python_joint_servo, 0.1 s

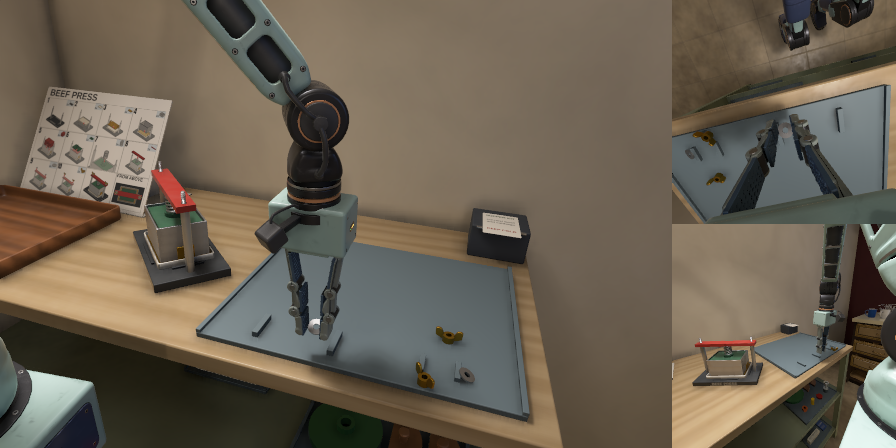R joints 7 21 -43 126 26 39 -62, 310 -269 77, 5 -1 -100, 11 99 -1, 21. Torso joints 361. Base. Camera -173 -371 440, 90 15 -40, 18 -98 5
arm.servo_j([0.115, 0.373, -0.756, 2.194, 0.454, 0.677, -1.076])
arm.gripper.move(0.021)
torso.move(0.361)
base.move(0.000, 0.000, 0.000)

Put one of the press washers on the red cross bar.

arm.servo_j([-0.099, 0.360, -0.780, 2.111, 0.264, 0.834, -0.955])
arm.gripper.move(0.018)
